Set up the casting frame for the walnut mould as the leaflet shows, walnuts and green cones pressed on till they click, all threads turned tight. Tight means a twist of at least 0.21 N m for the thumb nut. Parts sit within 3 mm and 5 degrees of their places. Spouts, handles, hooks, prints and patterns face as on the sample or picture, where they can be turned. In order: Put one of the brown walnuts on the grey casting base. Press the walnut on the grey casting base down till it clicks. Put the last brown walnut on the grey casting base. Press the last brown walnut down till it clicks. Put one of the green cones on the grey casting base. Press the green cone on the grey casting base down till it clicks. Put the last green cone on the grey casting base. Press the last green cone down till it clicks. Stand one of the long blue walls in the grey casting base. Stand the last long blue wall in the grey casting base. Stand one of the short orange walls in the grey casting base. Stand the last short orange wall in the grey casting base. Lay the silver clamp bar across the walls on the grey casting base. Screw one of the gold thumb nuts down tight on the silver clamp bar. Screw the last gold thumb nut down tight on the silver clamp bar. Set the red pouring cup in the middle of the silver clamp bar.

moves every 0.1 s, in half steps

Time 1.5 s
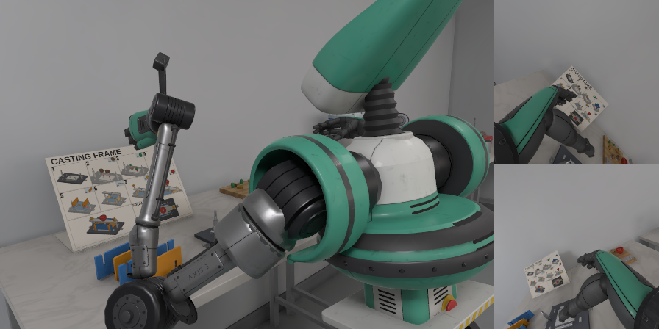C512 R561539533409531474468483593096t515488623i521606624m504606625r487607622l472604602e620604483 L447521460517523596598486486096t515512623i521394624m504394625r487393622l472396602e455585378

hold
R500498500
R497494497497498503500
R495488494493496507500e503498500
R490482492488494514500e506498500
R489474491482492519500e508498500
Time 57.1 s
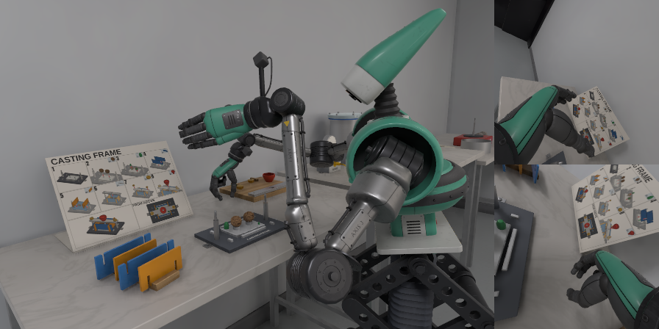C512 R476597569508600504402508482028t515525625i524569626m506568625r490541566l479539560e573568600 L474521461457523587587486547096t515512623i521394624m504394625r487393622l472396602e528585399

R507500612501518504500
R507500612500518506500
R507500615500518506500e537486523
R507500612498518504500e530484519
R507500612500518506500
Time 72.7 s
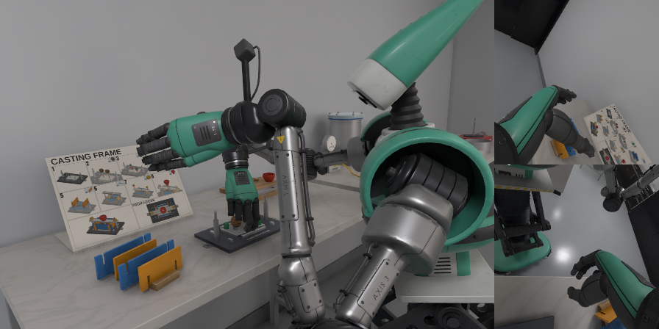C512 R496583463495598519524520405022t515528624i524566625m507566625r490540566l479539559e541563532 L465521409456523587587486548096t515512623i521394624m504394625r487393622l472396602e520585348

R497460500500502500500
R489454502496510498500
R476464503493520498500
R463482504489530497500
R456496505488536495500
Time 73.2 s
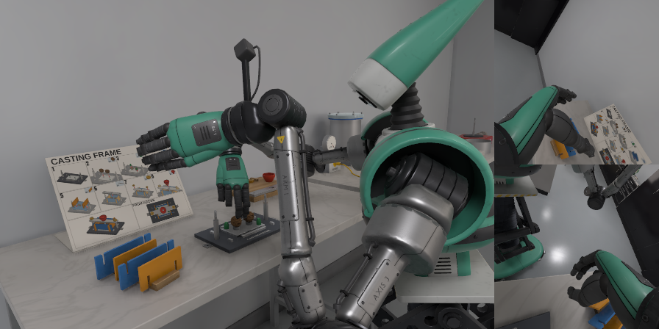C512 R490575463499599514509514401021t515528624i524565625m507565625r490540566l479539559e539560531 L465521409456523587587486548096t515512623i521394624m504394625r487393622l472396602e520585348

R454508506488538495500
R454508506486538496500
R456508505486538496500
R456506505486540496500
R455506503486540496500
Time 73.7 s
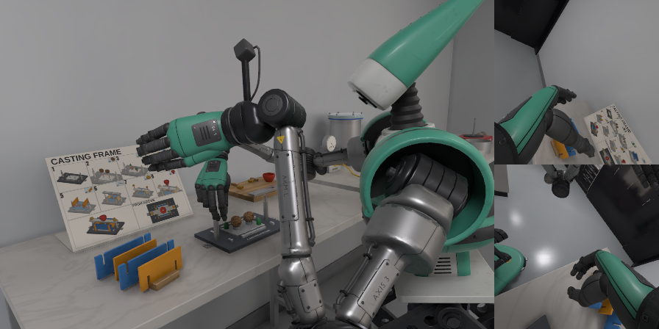C512 R479577464506600501476503403021t515528624i524565625m507565625r490540566l479539559e541562531 L465521409456523587587486548096t515512623i521394624m504394625r487393622l472396602e520585348

R453508505486538496500
R454508506486538496500
R456508505486538496500
R456508505487538498500
R456508505487538498500
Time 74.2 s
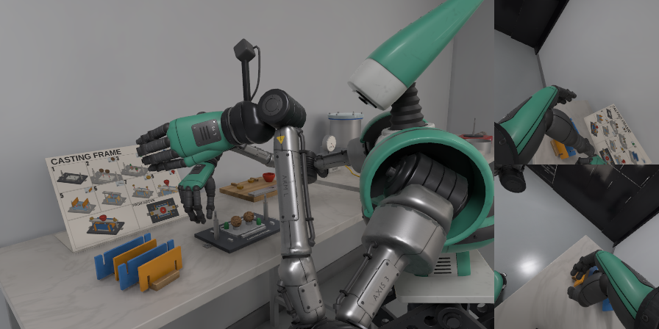C512 R467579465508599487446493416021t515528624i524565625m507565625r490540566l479539559e541565531 L465521409456523587587486548096t515512623i521394624m504394625r487393622l472396602e520585348

R456506505486538496500e503504503
R456506505486538496500
R456506505486540496500
R456508505488540495500
R456508505488538495500
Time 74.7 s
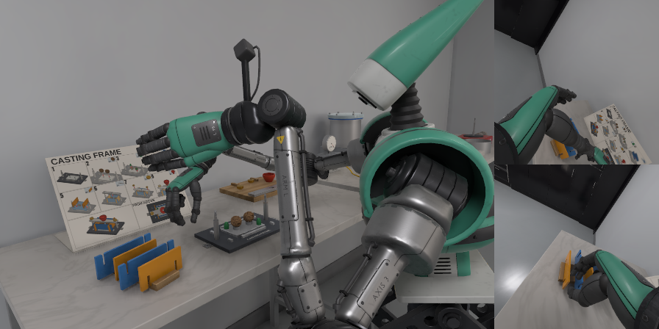C512 R456581466506596473420488441021t515528624i524565625m507565625r490540566l479539559e542567531 L465521409456523587587486548096t515512623i521394624m504394625r487393622l472396602e520585348

R456508505486538496500
R457508503486538496500
R459508505487538498500
R457508503487538498500
R456508505486540496500
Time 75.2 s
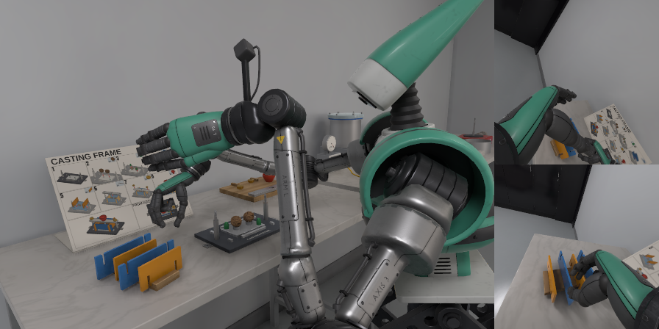C512 R444583467498592460405485472021t515528624i524565625m507565625r490540566l479539559e541569529 L465521409456523587587486548096t515512623i521394624m504394625r487393622l472396602e520585348

R456508505486540496500
R457508503488540495500
R459508505488538495500
R457506503486538496500
R457508503486538496500
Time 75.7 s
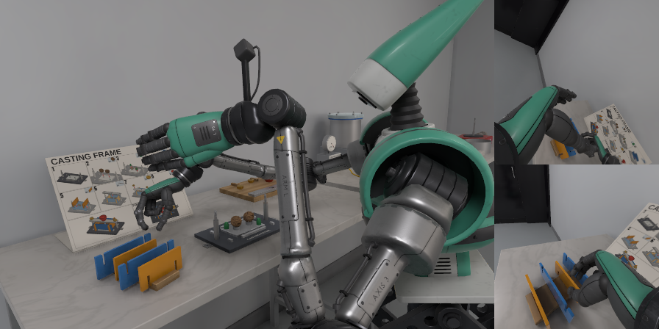C512 R433585468487587452401489506021t515528624i524565625m507565625r490540566l479539559e539569524 L465521409456523587586486548096t515512623i521394624m504394625r487393622l472396602e520585348

R457508503487540498500
R457506503487540498500
R457506503488540495500
R457506503488538495500e482486468
R459506502488538495500
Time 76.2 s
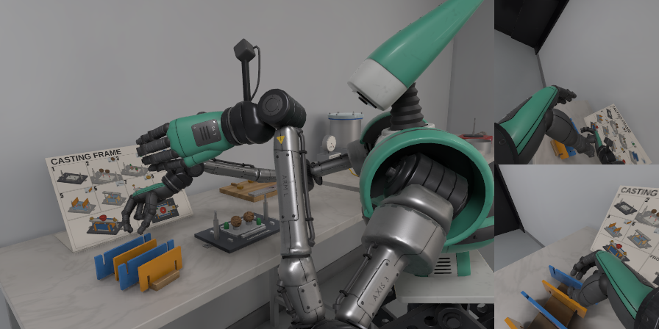C512 R422587469474582449408495539021t515528624i524565625m507565625r490540566l479539559e535568516 L465521409456523587586486548096t515512623i521394624m504394625r487393622l472396602e520585348

R464506502489534497500
R472504501490528498500
R480504502494518500500
R489502502497512500500
R496500501
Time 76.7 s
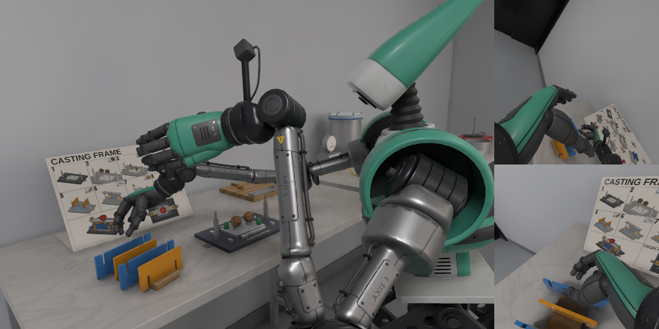C512 R416588469466579449417500556021t515528624i524565625m507565625r490540566l479539559e532566510 L465521409456523587586486548096t515512623i521394624m504394625r487393622l472396602e520585348

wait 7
R501498501
hold
hold
hold
R502514496
R502528490
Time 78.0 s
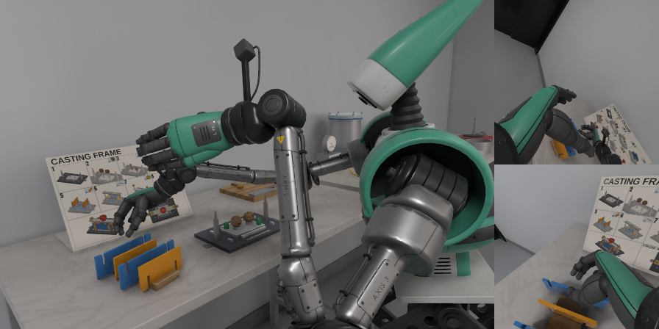C512 R416589469466579449417500556021t515528624i524565625m507565625r490540566l479539559e532566510 L465521409456523587587486548096t515512623i521394624m504394625r487393622l472396602e520585348

R502538490500502500500
R502536496
R501534499
R500528500t500502500i500497500m500497500
R500518500t500504500i500495500m500495500
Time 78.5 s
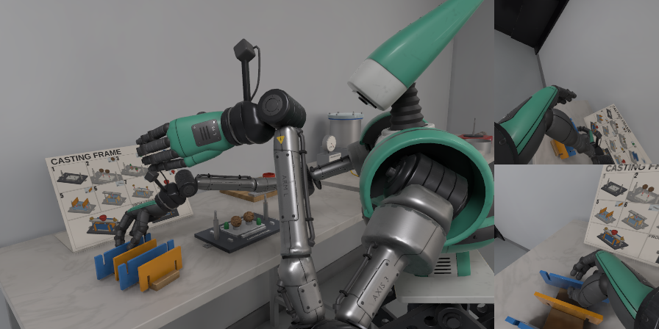C512 R416598468465579450418500557019t515529624i524563625m507563625r490540566l479539559e533570508 L465521409456523587587486548096t515512623i521394624m504394625r487393622l472396602e520585348

R500506500i500495500m500495500
R501502499t500504500i500495500m500495500
Rt500504500i500495500m500495500
R500502500i500495500m500495500
R499502501499500501500t500504500i500494500m500495500
